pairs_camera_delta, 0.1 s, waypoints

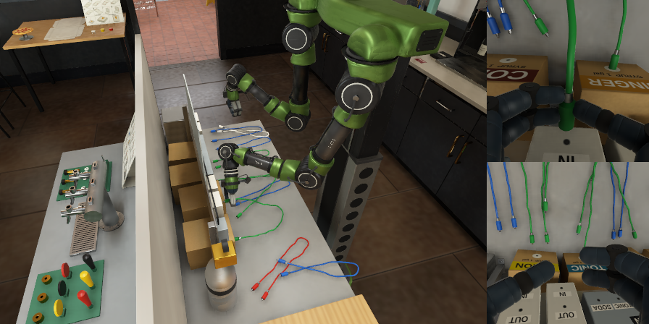R -48 -240 1599, 7 85 53, 43 45 -78, 23, tips 0 -21 130, 12 19 131, -12 20 131. L -58 174 1372, -7 76 64, 23 64 -73, 7, tips 0 13 127, 12 -10 130, -12 -13 130. Base. Camera 1229, -2 -75 -66

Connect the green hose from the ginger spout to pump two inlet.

R: position x=+0 y=+0 z=+0 rotation rx=+0.2 ry=+0.1 rz=+0.7 grip=+1 thumb thumb_x=+0 thumb_y=-1 thumb_z=+0 index index_x=+0 index_y=+1 index_z=+0 | L: position x=-5 y=+2 z=-1 rotation rx=+0.2 ry=+0.0 rz=+0.4 grip=-7 thumb thumb_x=+0 thumb_y=-16 thumb_z=-11 index index_x=+0 index_y=+12 index_z=-7 middle middle_x=+0 middle_y=+15 middle_z=-8 | base forward=+1 left=+0 turn_left=+0.0
